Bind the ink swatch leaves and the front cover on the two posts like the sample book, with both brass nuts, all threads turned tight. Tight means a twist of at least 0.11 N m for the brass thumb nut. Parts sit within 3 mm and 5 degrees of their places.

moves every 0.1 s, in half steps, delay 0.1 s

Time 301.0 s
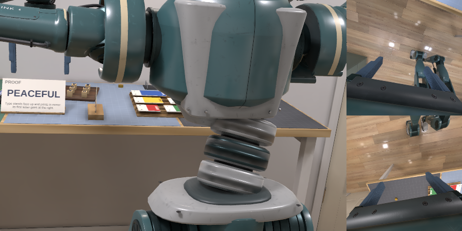C517 R580554577500600500403500475110e636482529 L426559511501600499597500524110e398520443

hold
B500499502
B500497506
B501494511
B501491517
B501487522
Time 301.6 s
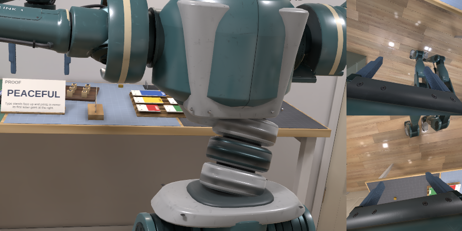C517 R578554579500600501404501472110e636482534 L427559509501600499596500527110e402520440

B502484527
B503482533
B503480538
B503477543
B503474547
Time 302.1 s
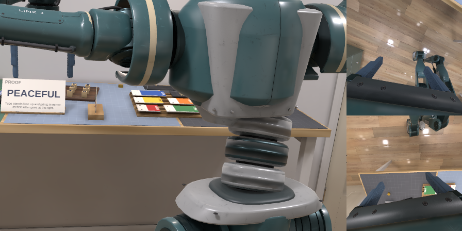C517 R572554588500600501409501459110e636482551 L432559499501600500592499540110e416520427

B504472551
B505470554
B505469558
B505467561
B505465564
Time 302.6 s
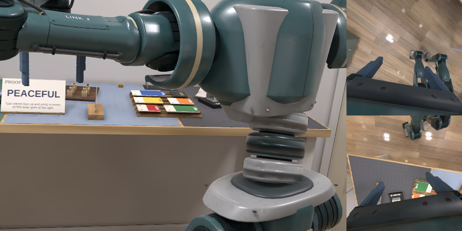C517 R561554602500600501419501441110e631482579 L443559484501600500581500558110e443520411

B506464566
B506463567
B506462569
B506462570
B507462570
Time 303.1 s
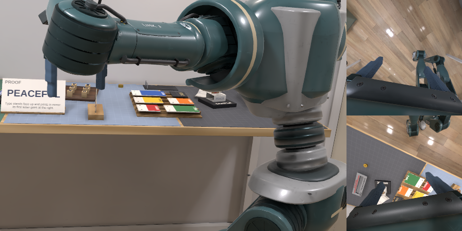C517 R543554615500600501438501422110e617482611 L460559470501600500563500578110e479520399

B507462570
B506462570
B506462569
B506463568
B506464566
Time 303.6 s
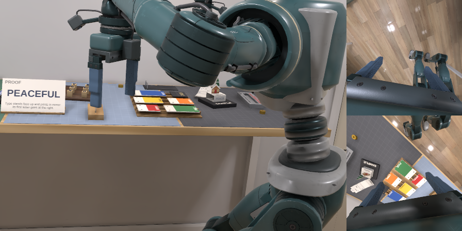C517 R522554622500600501461501408110e594482638 L481559461501600500540500592110e518520397

B505465564
B505467561
B505469558
B505470555
B504472551
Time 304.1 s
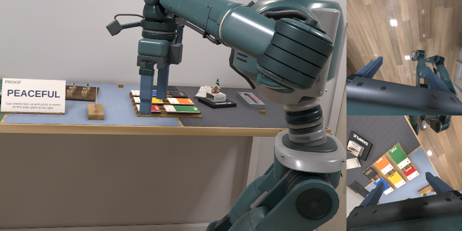C517 R503554624500600501483501401110e569482656 L500559457501600500518500598110e551520404

B503475546
B503477542
B503479538
B503482534
B502485528
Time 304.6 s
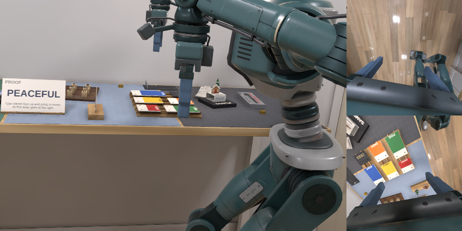C517 R490554623500600500499500400110e550482665 L513559458501600500502500600110e571520413

B501488522
B501490517
B501493512
B500497506
hold
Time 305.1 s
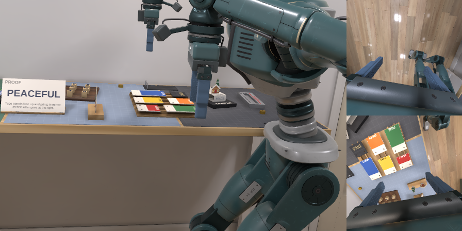C517 R485554622500600500505500400110e543482668 L518559459501600500496500600110e579520417

hold
hold
hold
hold
R500498504500504500500
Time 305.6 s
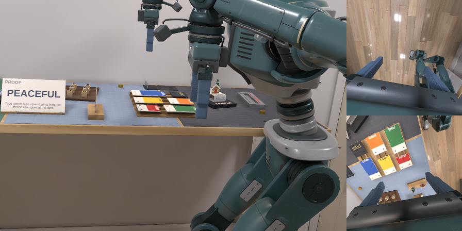C517 R485554622500600500505500400110e543482667 L518559458501600500496500600110e579520417

R499498513501510502500
R498496522501516502500
R497494531500522504500
R496492540500530506500e525502510
R496492546500536504500e529500510
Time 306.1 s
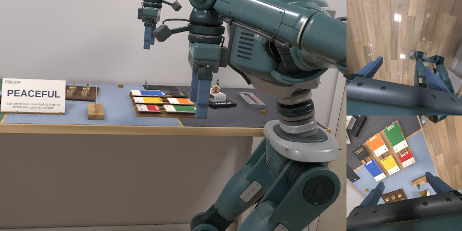C517 R484553629496600501486500401110e547483670 L518559458501600500496500600110e579520417

R496492553500542504500e533506513
R499494560498548507500e536514516
R503496565496552508500e541518519
R506500568496556506500
R509504569493560505500
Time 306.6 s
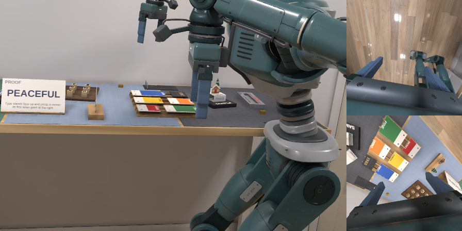C517 R484551646491600501443495418110e558487675 L518559458501600500496500600110e579521417

R510508567491562503500
R512514566491564503500e536536521
R515522563488566502500e538542522
R515530556487566500500e531546520
R514536550487566499500e524550519
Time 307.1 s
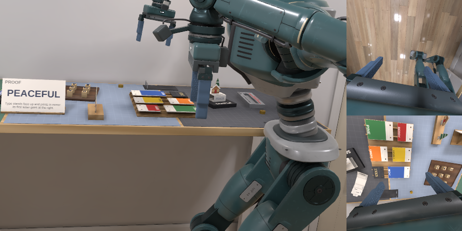C517 R487556664487599496406486468110e568498681 L518559458501600501496500600110e579520417

R512542543484566497500e519552516
R508546533483564496500e510556515
R505550524484560491500e501556515
R499554515486558490500e492554512
R495554508488556490500e486552509
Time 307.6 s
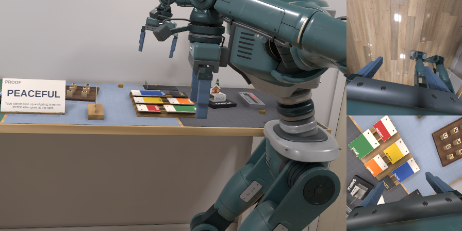C517 R489569673487599488405491529110e570513685 L518559458501600500496500600110e579520417

R491550499488554490500e486548507
R487546494491550488500e474542505
R484544491493546486500e468538506
R481540488495544487500e467530502
R478534487498542488500e466524500
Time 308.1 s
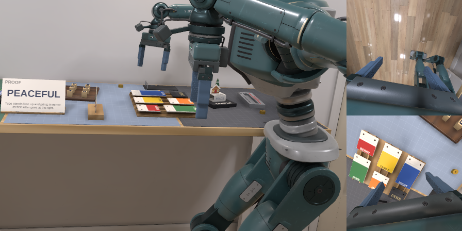C517 R485582671492598484429506570110e564524686 L518559458501600500496500600110e579520417

R476530488502538489500
R477524489505534490500
R478518491505532492500
R478512493505530492500e467510497
R479508495508528493500
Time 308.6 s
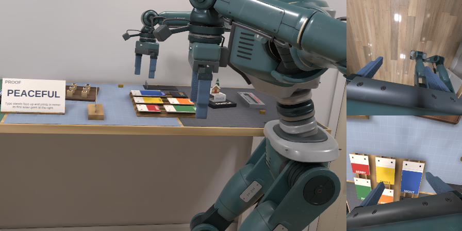C517 R479588668498599489456509590110e554530685 L518559458501600500496500600110e579520417

R480504497509526495500
R482504498509522497500
R485500501507518497500
R488498502507516497500e482492498
R490498502506514500500
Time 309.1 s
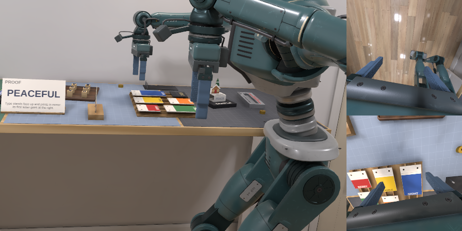C517 R474589668500600497476503597110e547531684 L518559458501600500496500600110e579520417

R491496503506510500500
R494500502504506499500
R496500501502504499500e494486502
R500500500e498462501 Le501502502
hold
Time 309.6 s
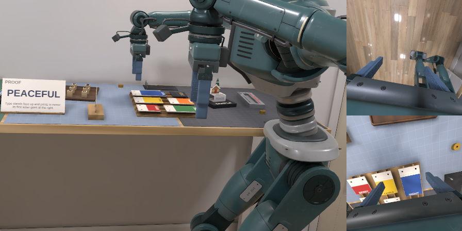C517 R473589668500600500482500598110e545527683 L518559458501600500496500600110e579520417

hold
hold
R500516506500500500481
R498530511
R497536514
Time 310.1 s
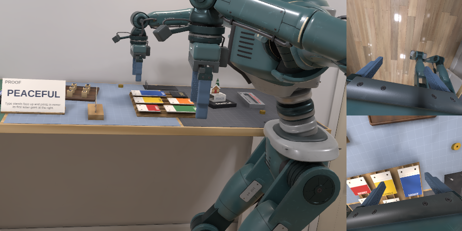C517 R473591669500600500482500598100e546526683 L518559458501600500496500600110e579520417

R498532511
R500518506
hold
hold
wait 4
R500516504
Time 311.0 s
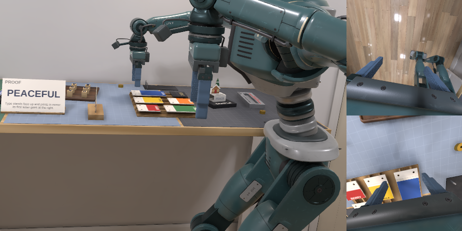C517 R472596671500600500482500598091e545528683 L518559458501600500496500600110e579520417

R501534508
R503538507
R502534506
R501528502
R501522502500502500500
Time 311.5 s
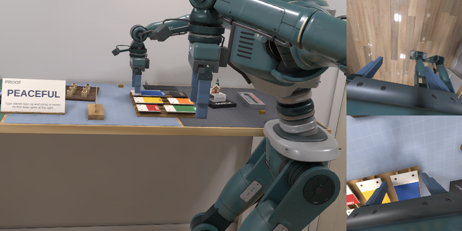C517 R473605673500600500482500598091e544529683 L518559458501600500496500600110e579520417

hold
hold
R499500498500500500479
hold
hold
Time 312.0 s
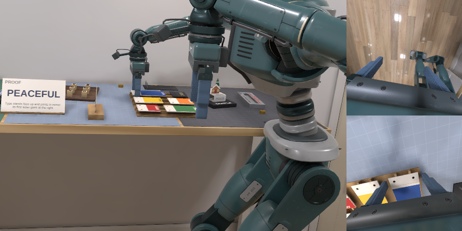C517 R473607673500600500483500598086e543530682 L518559458501600500496500600110e579520417

hold
hold
hold
R500496500500500500492
R501478502
R502456506
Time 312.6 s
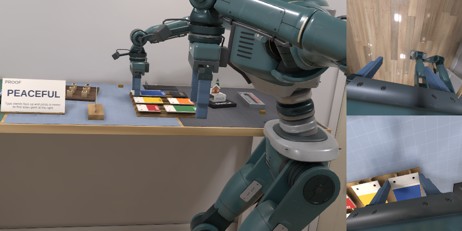C517 R473606673500600500483500598076e544529683 L518559458501600500496500600110e579520417

R505432519
R508420540
R515442563
R521470584500500500500
R524490598
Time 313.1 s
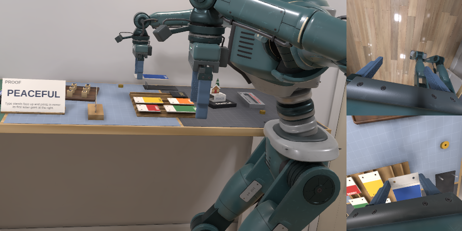C517 R475590684500600500483500598076e550527685 L518559458501600500496500600110e579520417

R525498602
R525500602
R524500598
R520500576
R512500551
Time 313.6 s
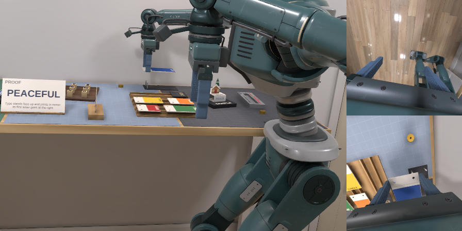C517 R482589711500600499483501598076e551527685 L518559458501600500496500600110e579520417

R505500526
R501500508
hold
hold
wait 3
R500514504
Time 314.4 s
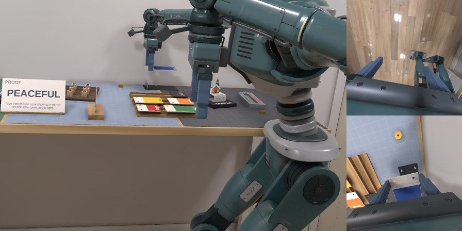C517 R483589716500600500483500598076e551527685 L518559458501600500496500600110e579520417

R497530510
R497544514
R495552515
R497546514
R497532510
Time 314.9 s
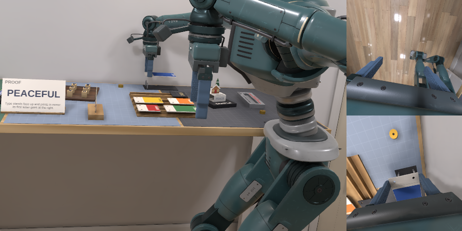C517 R482599719500600500483500598076e546530683 L518559458501600500496500600110e579520417

R498516505
hold
hold
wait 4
R502502499
R502508499
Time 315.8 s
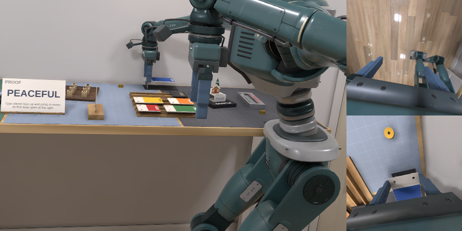C517 R482602720500600500483500598076e545531683 L518559458501600500496500600110e579520417

R500510500
R498508501
R500506500
R503504501
hold
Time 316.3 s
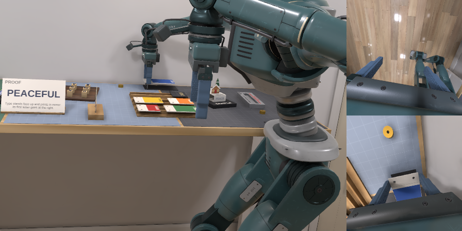C517 R482604720500600500483500598076e544531683 L518559458501600500496500600110e579520417

R503502503
R503504503
R501508502
R500508500
R499506498
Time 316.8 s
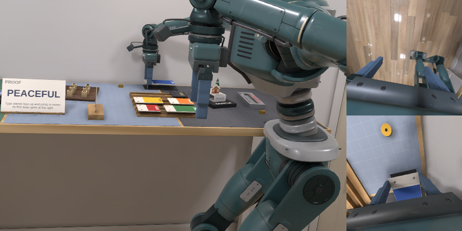C517 R482605720500600500483500598076e544531683 L518559458501600500496500600110e579520417

R497504499
R497504499
R497504497
hold
R499502496
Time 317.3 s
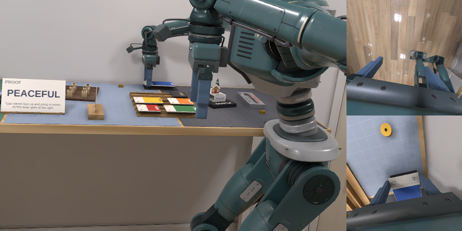C517 R482607720500600500483500598076e544532682 L518559458501600500496500600110e579520417

R499506498
R500510500
R500510500
R500510500
R500508500
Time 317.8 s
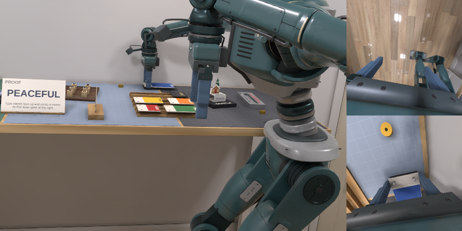C517 R482609720500600500483500598076e543533682 L518559458501600500496500600110e579520417

R500506500
hold
hold
hold
R500500500500500500516
hold
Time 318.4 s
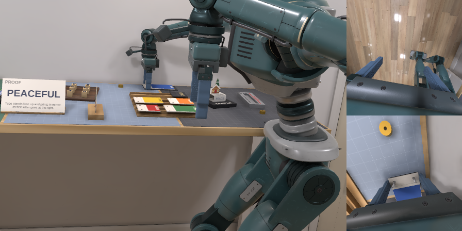C517 R482610720500600500483500598076e543533682 L518559458501600500496500600110e579520417

hold
hold
R500490500
R502470499
R503446490
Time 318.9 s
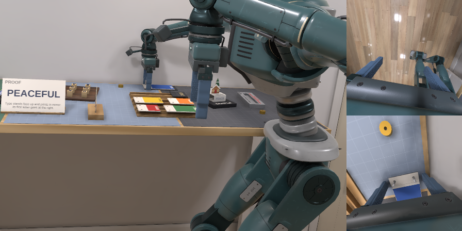C517 R482608720500600500483500598092e544532683 L518559458501600500496500600110e579520417

R505428475
R512434453
R518460429
R521484413
R524494404
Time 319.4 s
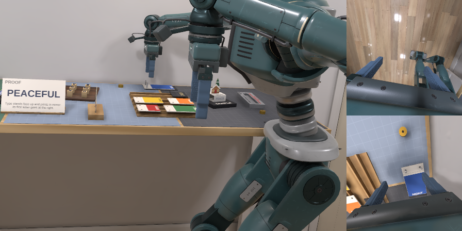C517 R485594707500600501483499598092e557527686 L518559458501600500496500600110e579520417

R524500399
R524502399
R524502399497500499500
R524502399
R524502399
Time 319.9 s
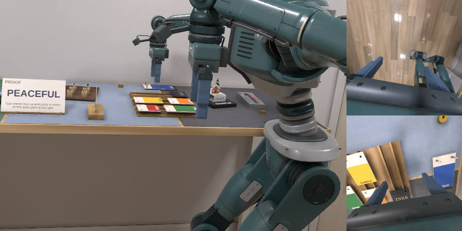C517 R492593680500600501483499598092e566526687 L518559458501600500496500600110e579520417

R525502401
R523500402
R523500400
R524500399
R525500401
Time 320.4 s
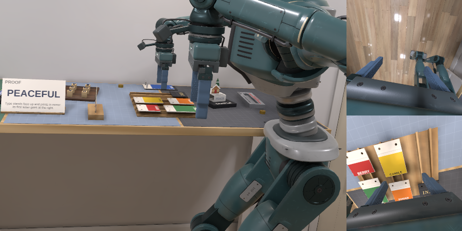C517 R499593652500600501483499598092e563526686 L518559458501600500496500600110e579520417

R523502402
R522504404
R521508420e449508494
R514516446e457506493
R508516469e475504495
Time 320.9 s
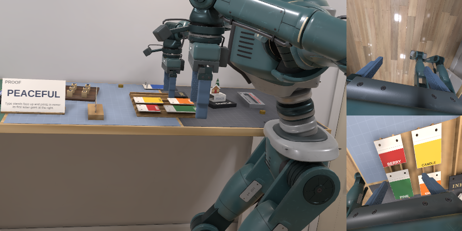C517 R505595628500600500483500598092e551529685 L518559458501600500496500600110e579519417

Re490502497
R499500498
R500500500
hold
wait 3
R500516500
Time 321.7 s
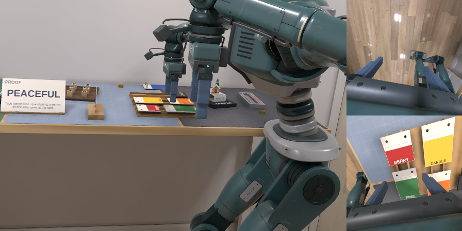C517 R506596625500600500483500598092e550529684 L518559458501600500496500600110e579520417

R500532500
R501536502
R501534502
R500528500
R500520500
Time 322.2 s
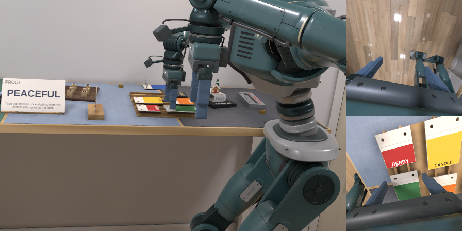C517 R506605625500600500483500598092e548531684 L518559458501600500496500600110e579520417

R500510500
R500504500
hold
R500500500500500500479
hold
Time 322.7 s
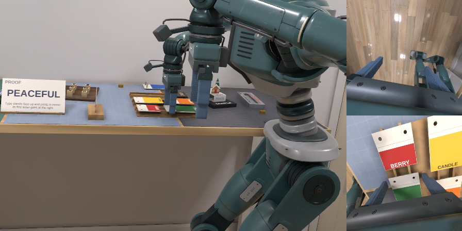C517 R506607625500600500483500598090e548531684 L518559458501600500496500600110e579520417

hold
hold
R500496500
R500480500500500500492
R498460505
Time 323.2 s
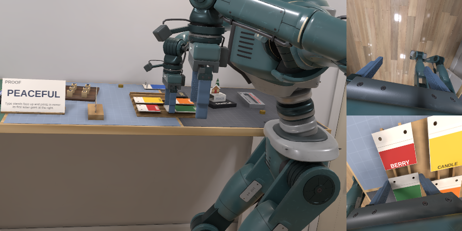C517 R506606625500600500483500598076e549531684 L518559458501600500496500600110e579520417

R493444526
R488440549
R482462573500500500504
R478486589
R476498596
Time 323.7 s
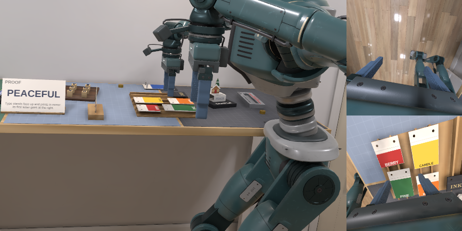C517 R503594638500600500482500598070e560527686 L518559458501600500496500600110e579520417

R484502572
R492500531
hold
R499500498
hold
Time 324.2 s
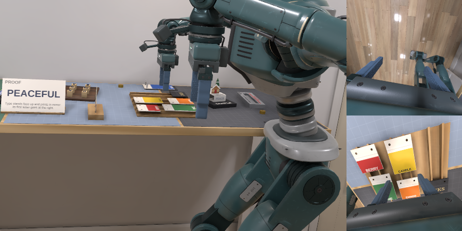C517 R500593650500600500482500598070e564526686 L518559458501600500496500600110e579520417

R502500495500500500517
R504500482
R507500461
R513500442500502500500
R517502430
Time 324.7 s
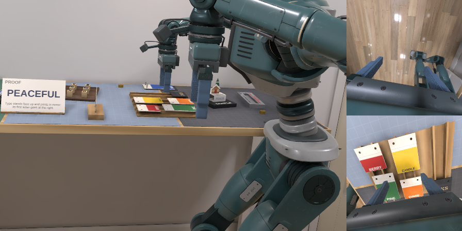C517 R501593644500600500483500598087e561527686 L518559458501600500496500600110e579520417

R518506427500502500500
R513510438
R508514459
R506514476499500498500
R503508490
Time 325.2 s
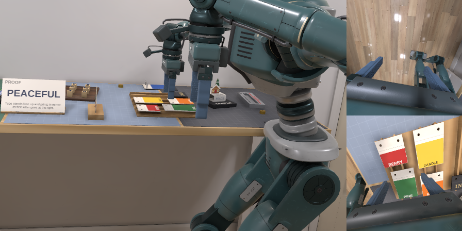C517 R504596629500600500484500599087e553529685 L518559458501600500496500600110e579520417

hold
hold
hold
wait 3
R499516503500502500500
R500532504500504500500
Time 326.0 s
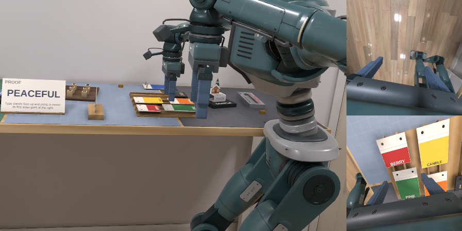C517 R505597628500600500484500599087e552530685 L518559458501600500496500600110e579520417

R500536504500504500500
R499532503
R501528502
R500522500
R500512500
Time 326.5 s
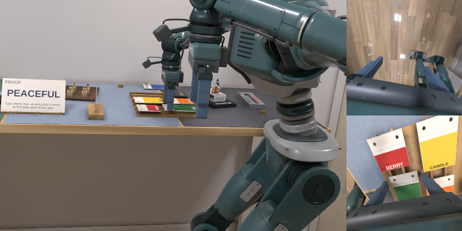C517 R505606629500600500486500599087e550531684 L518559458501600500496500600110e579520417

hold
hold
R500500500500500500483
hold
hold
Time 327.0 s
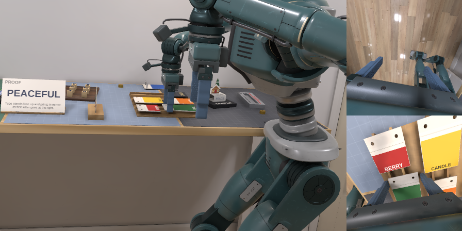C517 R505607629500600500486500599076e550531684 L518559458501600500496500600110e579520417

hold
R500496500
R499476503500500500492
R496456508
R492444531
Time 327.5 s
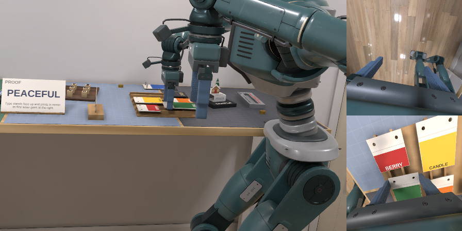C517 R504602629500600500486500599076e552530685 L518559458501600500496500600110e579520417

R487442556
R481464582
R477488598
R475498605
R475500605501498502500
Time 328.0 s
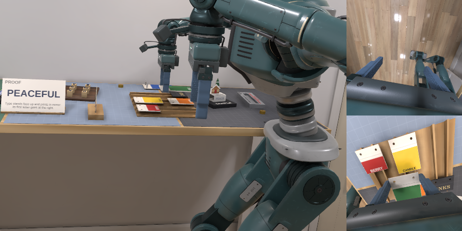C517 R499593652500600499486501599076e564526686 L518559458501600500496500600110e579520417

R476502607
R475502605502498499500
R473500606502498499500
R475500605
R476500607501498502500
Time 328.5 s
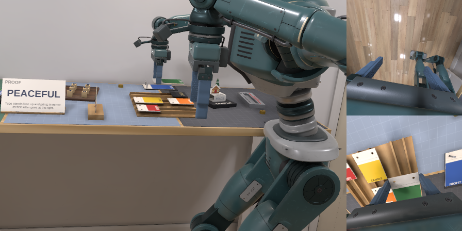C517 R492593682500600500485500599076e565526687 L518559458501600500496500600110e579520417

R475500605
R473500606502498499500
R475502605502498499500
R476516601
R478532589503498501500e438512489 Le501500502
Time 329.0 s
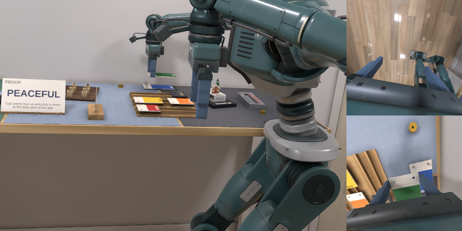C517 R485595711500600499483501599076e554529685 L518559458501600500496500600110e579520417

R484540561
R489536534
R496526512
hold
hold
